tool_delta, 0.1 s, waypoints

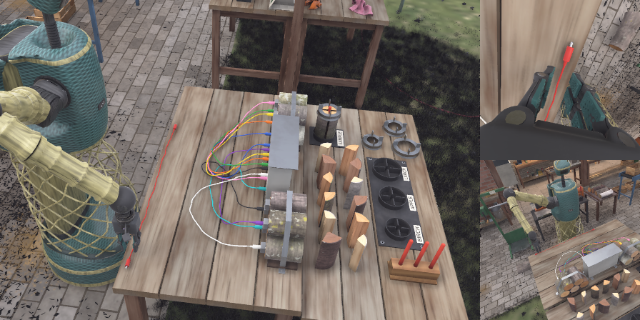R -329 1344 1004, 0 100 1, -99 0 10, 30. Base. Camera 1405, 3 68 74, 100 -5 0

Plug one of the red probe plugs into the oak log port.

R500502514499500500500
